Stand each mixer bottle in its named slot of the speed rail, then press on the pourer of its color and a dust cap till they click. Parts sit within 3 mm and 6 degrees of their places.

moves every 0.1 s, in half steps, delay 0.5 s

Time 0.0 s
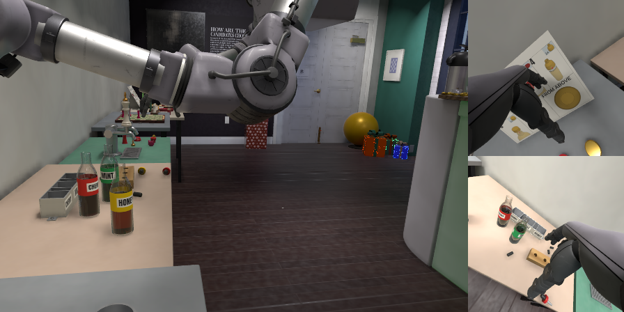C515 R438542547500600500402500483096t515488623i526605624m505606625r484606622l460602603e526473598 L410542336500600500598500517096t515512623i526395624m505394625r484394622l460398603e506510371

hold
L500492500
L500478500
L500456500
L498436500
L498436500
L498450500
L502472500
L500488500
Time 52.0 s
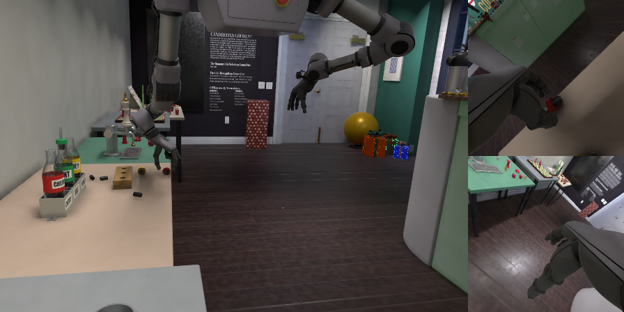C515 R573542629500600500466500594096t515488623i526605624m505606625r484606622l460602603e639473551 L433606594500600500400500504045t515484624i523424625m505424625r489460566l473462559e443519539

Lt500496500i499505500m500505500
Lt500496500i499505500m500505500
Lt500501500i500501500m500505500
Lm500505500
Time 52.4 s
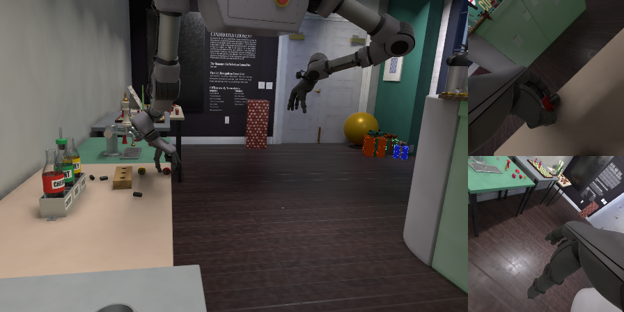C515 R573542629500600500466500594096t515488623i526605624m505606625r484606622l460602603e640473551 L433607594500600500400500503034t515479624i523430625m505431625r489460566l473462559e443518539

Lt500496499i500504499m500501499
Lt502477494i499512496m500508496r500500498l500500498
Lt504463487i498519494m500514493r500500497
Lt505462485i498522492m500515493r500500497l500500497
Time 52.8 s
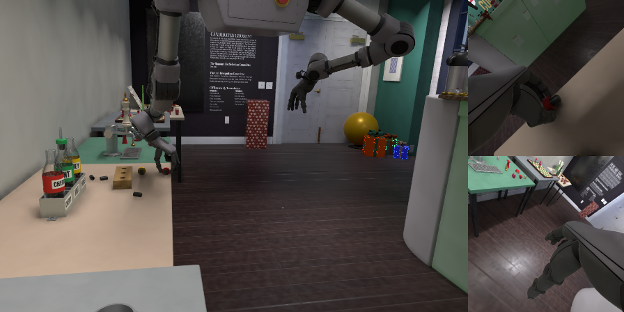C515 R573542629500600500466500594096t515488623i526605624m505606625r484606622l460602603e639473551 L433607594500600500400500503027t515477625i522434626m505436625r489460566l473462559e443518539

Lt506463484i498525490r500500497
L500488500t506462483i498527489m500514493r500500497l500500498
L500472500r500500497l500500498
L491454486502494506500r500500497l500500498
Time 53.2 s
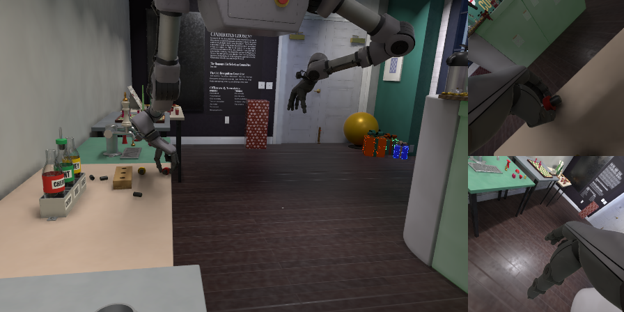C515 R573542629500600500466500594096t515488623i526605624m505606625r484606622l460602603e639473551 L433607594500600500400500503021t514473624i522434626m505442623r489460564l473462558e443518539

L482440467507486514500
L473438441511478523500t508459480i498529488m500516492r500499498l500499498
L462446424516470531500r500499498l500499498
L455452414518464537500l500499498
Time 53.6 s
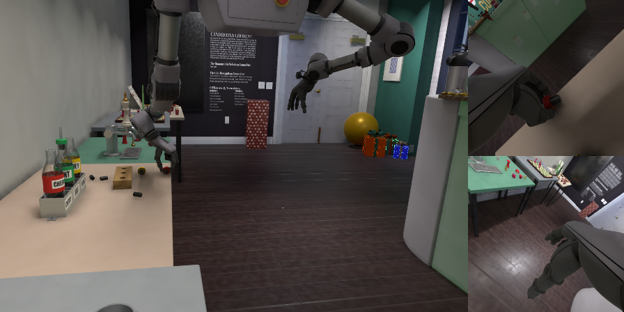C515 R573542629500600500466500594096t515488623i526605624m505606625r484606622l460602603e640473551 L433604594500600500400500503020t513472624i522434626m505442623r489460560l473462555e444519537

L455460412518462539500m500515492r500499499l500499498
L453464410520462539500
L453466410520462539500
L451466410520460541500r500498499l500499500
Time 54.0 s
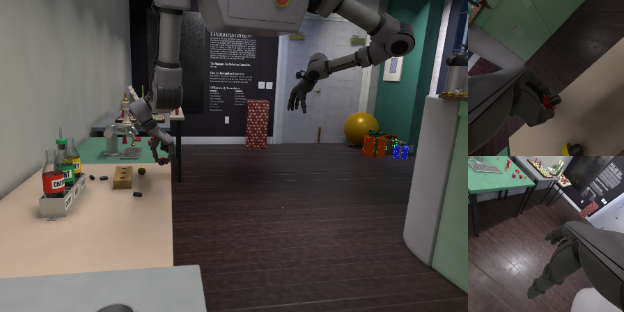C515 R573542629500600500466500594096t515488623i526605624m505606625r484606622l460602603e640473551 L427592584484599507402485488019t514472624i522434626m505442623r488459558l473461553e449525514

L453466412520460541500
L453468414520462541500
L451468412520462541500
L451468414520462541500
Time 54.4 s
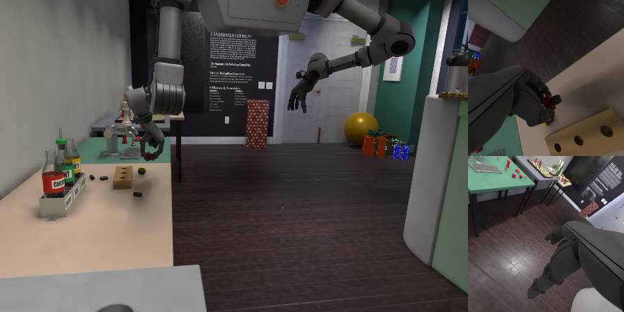C515 R573542629500600500466500594096t515488623i526605624m505606625r484606622l460602603e640473551 L417584566456589511416464460019t514472624i522434626m505442623r488458557l472460551e454523485

L451468414518462541500
L452468416518464541500
L454470422518464539500
L456472422518466539500
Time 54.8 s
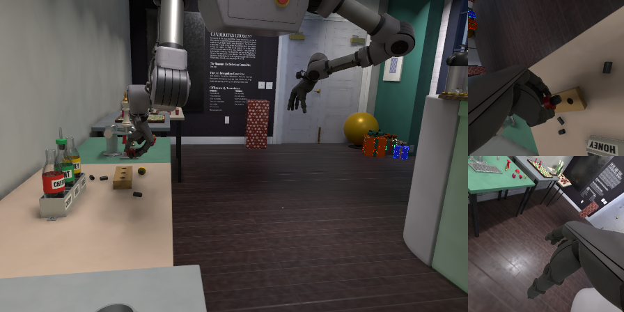C515 R573542629500600500466500594096t515488623i526605624m505606625r484606622l460602603e640473551 L405576546429570506447451431019t514472624i522434626m505442623r488457556l472460551e461513462

L454472422518464539500
L450472419520464541500
L448470419520462543500
L450468421520464541500
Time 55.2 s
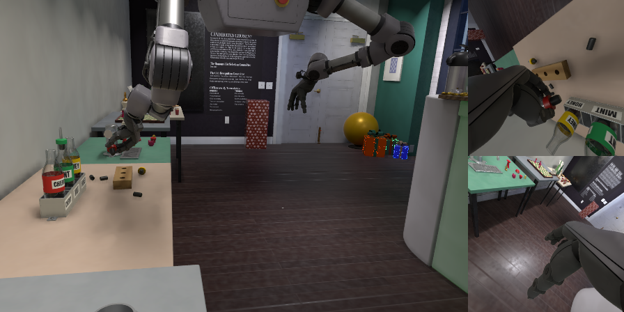C515 R573542629500600500466500594096t515488623i526605624m505606625r484606622l460602603e640473551 L395568529413548492481451415019t514472624i522434626m505442623r488456556l472460551e461502447

L450468421520462541500t508458480m500514493
L446470419520462539500
L448474423518462539500
L454484432514466533500
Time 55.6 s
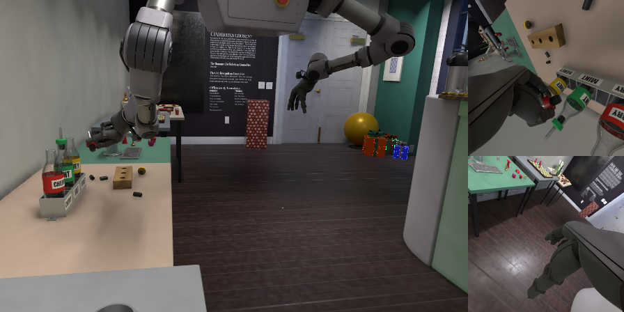C515 R573542629500600500466500594096t515488623i526605624m505606625r484606622l460602603e640473551 L385561511407525473517463409019t514472624i522434626m505442623r488456556l472460551e451493440

L470502454509476524500
L483512473507486514500
L493512488
hold
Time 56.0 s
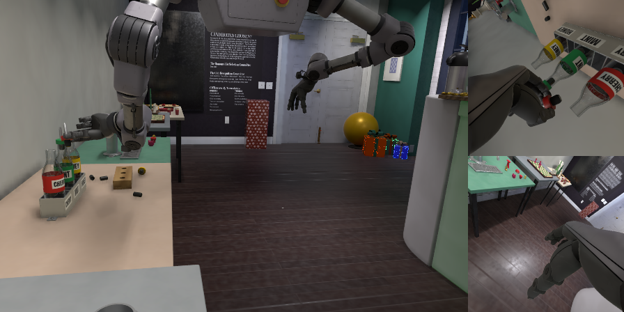C515 R573542629500600500466500594096t515488623i526605624m505606625r484606622l460602603e640473551 L375555496411508454544482412019t514472624i522434626m505442623r488456556l472460551e445492439

hold
hold
L500500500506498504500
L500502500515500509500
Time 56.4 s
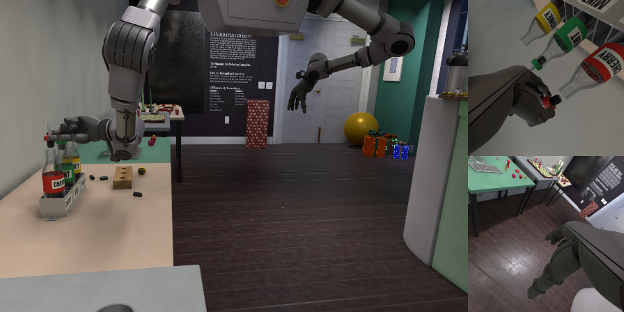C515 R574542629500600500466500594096t515488623i526605624m505606625r484606622l460602603e639473551 L371555489417500445555492417019t514472624i522434626m505442623r488456556l472460551e443495442

L500506500523500513500
L498508498525500513500
L500516500517500509500
L502524502t509458479i498530487
L504526502
